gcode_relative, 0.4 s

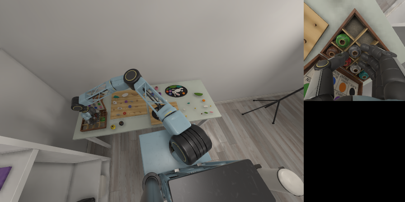R 501 648 68, 0 0 -100, -63 77 0, 34, tips 0 -28 176, 30 25 177, 0 29 179, -30 24 177. Base. Head -12 57. Camera 8 190 988, 53 -11 -84, -20 -98 0

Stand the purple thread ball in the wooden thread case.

G91 G1 X17.5 Y-59.4 Z20.6 A0.0 B0.0 C0.0 S45.1
M100 (thumb) 0.0 -6.4 -0.1
M100 (index) 0.0 6.6 1.0
M100 (middle) 0.0 2.6 -1.0
M100 (ring) 0.0 7.6 1.0
